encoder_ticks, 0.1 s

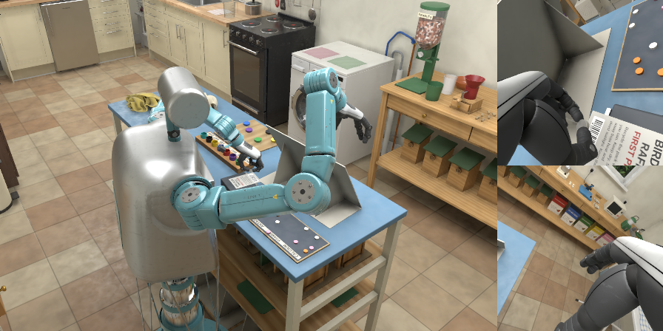R joints 114 38 -55 90 75 -113 44, 489 -230 487, 0 0 -100, 100 0 0, 96, tips 15 -12 123, 21 106 124, 4 106 125. L joints 92 76 -105 138 49 -51 48, 383 237 113, 0 0 -100, -89 45 0, 4, tips 18 -33 106, 19 -59 108, 6 -44 65. Torso joints 369. Base. Camera -134 -1122 1090, 29 79 -55, 94 -35 0
3343,2479,1425,3067,2898,761,2552,96,15,-12,123,21,106,124,4,106,125,3099,2917,854,3617,2608,1468,2599,4,18,-33,106,19,-59,108,6,-44,65,369,0,0,2048

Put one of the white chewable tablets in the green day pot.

3343,2478,1424,3067,2898,761,2552,96,15,-12,123,21,106,124,4,106,125,3089,3037,857,3613,2641,1499,2533,0,17,-35,105,19,-55,106,6,-45,65,369,0,0,2048
